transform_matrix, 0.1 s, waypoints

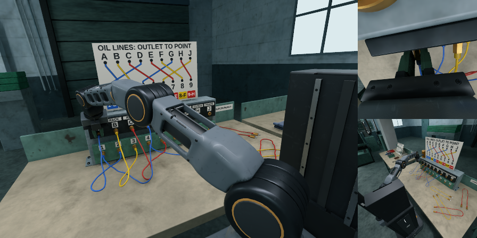R 319 -640 175, -1 -42 -91, -100 3 0, 15. Base. Camera 294 176 452, -38 -87 -30, -91 42 -5
matrix: -0.028 -1.000 -0.014 0.319 -0.907 0.032 -0.419 -0.640 0.419 0.000 -0.908 0.175; gripper: 0.015
base: 0.000 0.000 0.000

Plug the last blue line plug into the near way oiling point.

matrix: -0.028 -1.000 -0.010 0.319 -0.902 0.030 -0.432 -0.648 0.432 -0.003 -0.902 0.175; gripper: 0.000
base: 0.000 0.000 -0.001
